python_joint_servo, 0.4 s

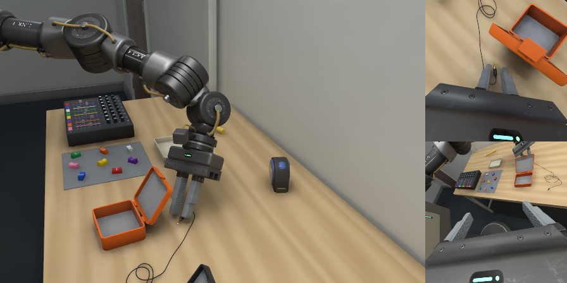R joints 83 48 -49 124 -66 22 -67, 450 -118 1078, 6 81 -58, 93 -26 -28, 110. L joints 90 14 -126 30 -42 63 -152, 714 202 820, -1 -59 -81, -97 21 -14, 22. Torso joints 637. Camera 1036 -353 1276, -37 82 -43, 91 41 -1
right.servo_j([1.445, 0.842, -0.853, 2.163, -1.153, 0.382, -1.175])
right.gripper.move(0.110)
left.servo_j([1.562, 0.237, -2.203, 0.521, -0.738, 1.092, -2.658])
left.gripper.move(0.022)
torso.move(0.637)

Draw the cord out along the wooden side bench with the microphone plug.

left.servo_j([1.559, 0.234, -2.208, 0.513, -0.731, 1.097, -2.655])
left.gripper.move(0.000)
